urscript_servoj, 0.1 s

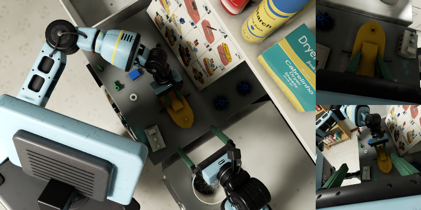R joints 101 43 -30 108 -67 89 -6, 458 -144 317, 5 80 -60, 97 -18 -17, 110. L joints 122 28 -100 90 -56 54 -53, 519 -2 68, -14 -63 -77, -98 21 1, 39. Torso joints 380. Base. Camera 405 -33 1069, 5 6 -100, 73 -69 0
servoj([1.7676, 0.7476, -0.5236, 1.8908, -1.1672, 1.5572, -0.0995]) # right
rq_move(0) # right
servoj([2.1242, 0.4853, -1.7401, 1.5639, -0.9729, 0.9432, -0.9322]) # left
rq_move(165) # left
set_torso([0.380])
set_base([0.000, 0.000, 0.0000])

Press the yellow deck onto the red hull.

servoj([1.7723, 0.7465, -0.5235, 1.8913, -1.1666, 1.5581, -0.0961]) # right
servoj([2.1681, 0.5145, -1.7542, 1.6142, -0.9751, 0.9089, -0.8541]) # left
rq_move(190) # left
set_base([0.000, 0.000, -0.0002])
